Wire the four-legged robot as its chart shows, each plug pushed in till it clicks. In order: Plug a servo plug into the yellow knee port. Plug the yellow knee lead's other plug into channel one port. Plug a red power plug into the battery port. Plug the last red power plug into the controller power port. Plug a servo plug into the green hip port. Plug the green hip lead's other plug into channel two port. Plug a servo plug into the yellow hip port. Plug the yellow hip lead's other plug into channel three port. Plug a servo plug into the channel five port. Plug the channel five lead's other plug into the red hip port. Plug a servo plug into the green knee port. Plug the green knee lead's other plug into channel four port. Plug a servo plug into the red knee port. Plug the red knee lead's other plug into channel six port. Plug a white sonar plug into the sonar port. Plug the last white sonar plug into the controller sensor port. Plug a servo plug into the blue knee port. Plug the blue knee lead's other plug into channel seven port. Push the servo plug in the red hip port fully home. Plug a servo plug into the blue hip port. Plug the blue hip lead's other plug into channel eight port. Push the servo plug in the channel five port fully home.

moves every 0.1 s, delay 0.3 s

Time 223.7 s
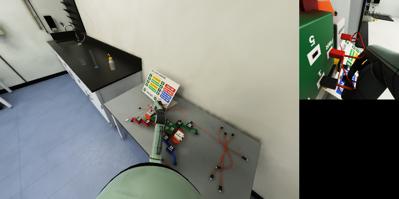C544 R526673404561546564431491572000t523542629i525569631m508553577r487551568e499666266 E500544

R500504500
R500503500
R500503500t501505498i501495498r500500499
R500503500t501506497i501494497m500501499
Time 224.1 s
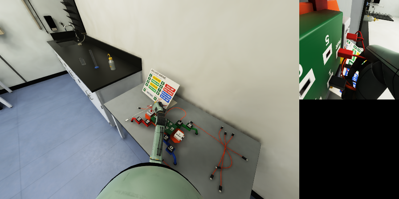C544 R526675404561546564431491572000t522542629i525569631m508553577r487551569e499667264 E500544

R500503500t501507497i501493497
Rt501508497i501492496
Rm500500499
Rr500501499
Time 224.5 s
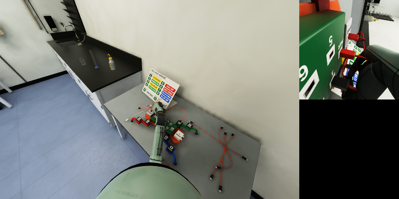C544 R526676404561546564431491572000t522542628i525569631m508554577r487551568e499667265 E500544

Ri502491496
R500502500t502512495i502488494
R500504500t503515493i503486492
R501506500i503485492
R501508500i503485491
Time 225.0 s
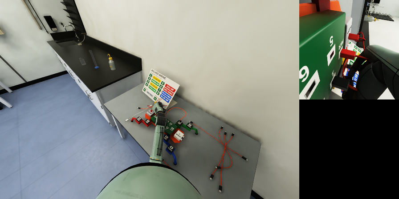C544 R526676404561547564431491572000t522542628i525569631m508554576r487552567e499667265 E500544

R501510500
R501511500
R501510500
hold
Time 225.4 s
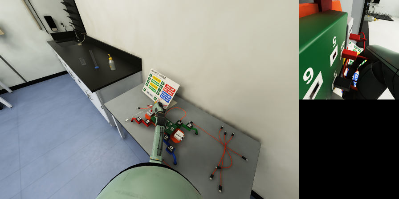C544 R526677404561546564431491572000t521543628i525569631m508554576r487552567e499667265 E500544

hold
R500503500
R500499500
R500498500501500499500
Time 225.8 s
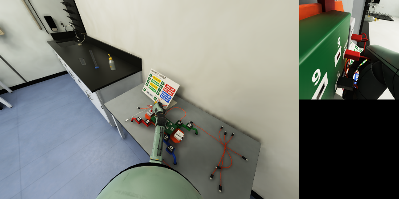C544 R526678405561546564431491572000t521543628i525569631m508554576r487552567e499667265 E500544

hold
hold
hold
hold
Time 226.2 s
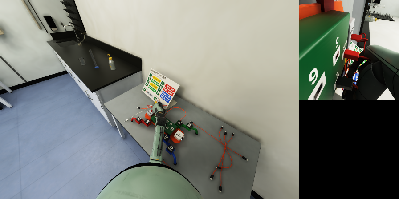C544 R526678404561547564431492572000t522543629i526569631m508554576r487552567e499667264 E500544

Rt502509495i501490494m500499503r500498503
Rt501499499i499501497m500499507r500497508
Rt500492502i498508499m500497510r500498507
Rt500491502i498510500m500499509r500498508
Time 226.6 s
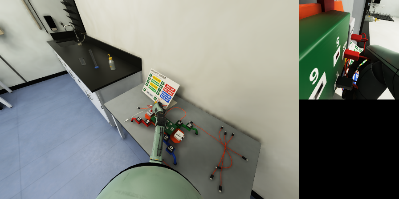C544 R526678404561546564431491572000t522543629i526569631m508554576r487552567e499667264 E500544

Rt500492500m499500507r500499506
Rt500495499
Ri499500500m500501502
Rt501499499i500499500
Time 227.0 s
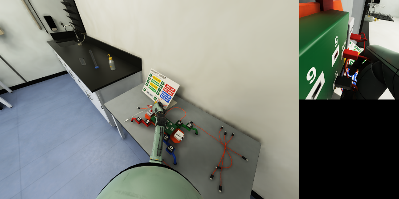C544 R526677404561546564431491572010t522535630i524577630m508551587r487548577e499667264 E500544

hold
R499500499t501501500
R492494492
R485485485500501501500t500501500
R484470484499502508500t500501500
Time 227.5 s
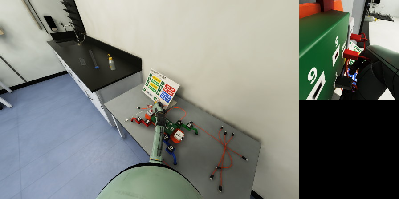C544 R526677404561546564431491572014t522532628i523578631m508552590r487548580e499667264 E500544

R485458490497503516500t500501500
R481460501495505523500
R475470511493506528500t500501500
R470480517492507529500
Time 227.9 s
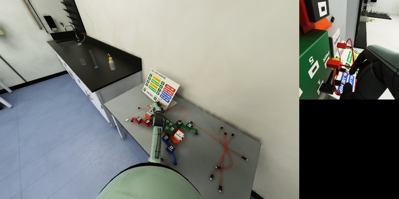C544 R520668398558552563433487573012t523534628i523578631m508552590r487548580e498667261 E500544

R468487518492508529500
R468492518491509529500
R469496517491510528500
R472505516490511528500
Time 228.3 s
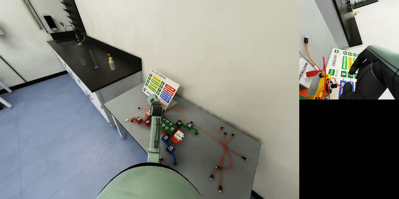C544 R508658403537578551450470581012t523534628i523578631m508553590r487548580e498664274 E500544

R474515515490511527500
R478523513490512526500
R481528511489513526500
R482533510488514526500
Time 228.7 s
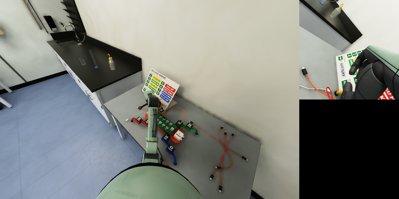C544 R493659410506594535479467592011t523535628i523578631m508553590r487548580e497658287 E500544

R483537509488514524500
R483542509488514523500
R483545509488514521500
R484541508492511514500
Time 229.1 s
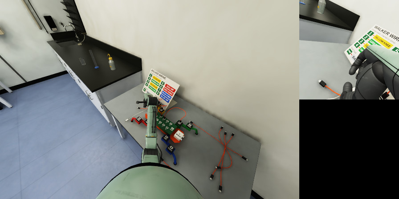C544 R483673414474594520509482598011t523535628i523578631m508553590r487548580e496656292 E500544

R487532507496506507500
R493518503
hold
hold
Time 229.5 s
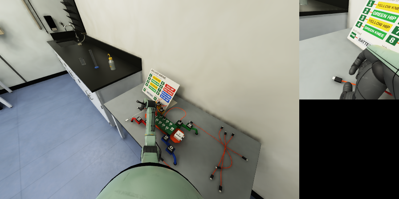C544 R475690417452587512529502596011t523535628i523578631m508553590r487548580e496654295 E500544

hold
hold
R496504506
R491507511
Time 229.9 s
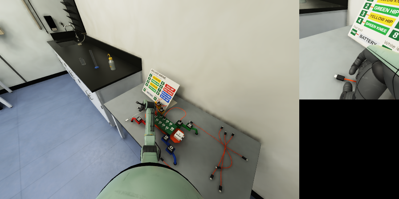C544 R474693418452587512529503596011t523535628i523578631m508553590r487548580e495654295 E500544

R489510512
R490512512
R493514508
R496513504
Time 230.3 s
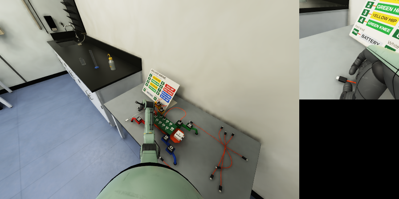C544 R471695421452587512529503596011t523535628i523578631m508553590r487548580e494652297 E500544

R499511500
R500508500
hold
hold
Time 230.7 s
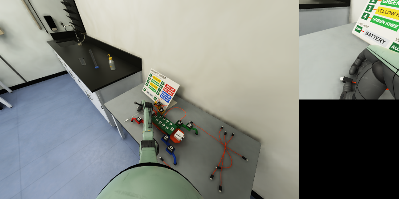C544 R469701424452587512529503596011t523535628i523578631m508553590r487548580e493650301 E500544

Rt500501500i500499500
R500502499t499504500i500496500
hold
Rt500504500i501496500
Ri500496500
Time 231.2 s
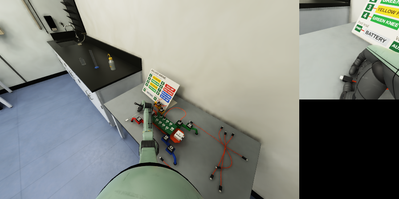C544 R469702424452587513529502596010t523535629i524577630m508553590r487548580e493650301 E500544

Ri500496500
Rt499502500i500496500
Rt500502500i501496500
Rt500503500i501496500
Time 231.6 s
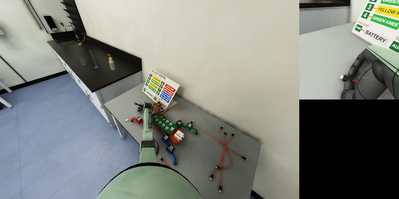C544 R469702424452587513529502596004t523539628i524572630m508553590r487548580e493650301 E500544

Rt500503499i500497499m500500499r500500499
Rt501507497i501493497m500500496r500500496
Rt501511495i502490495
Rm500500496r500500496
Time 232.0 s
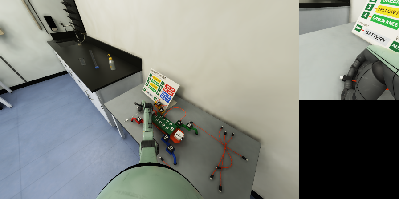C544 R469702424452587513529502596001t523540629i525569631m508553590r487548580e493650301 E500544

Rm500500496r500500497
R500500500m500500496r500500497
R502493500t501509496m500500496r500500497
R505483500500499500500t500508497i500493496m500500496r500501497
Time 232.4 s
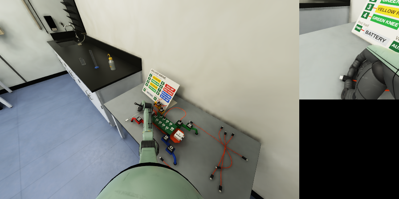C544 R469702424452587513529502596000t523541628i525568630m508553585r487548575e493650301 E500544

R509470501501498499500t500505499i500495498m500500496r500501497
R514460503503496496500t500504499i500496498m500500497r500501497
R519452507505493493500i501495498m500501498r500501498
R523447511506491491500t501505498i501494497m500501498r500501498
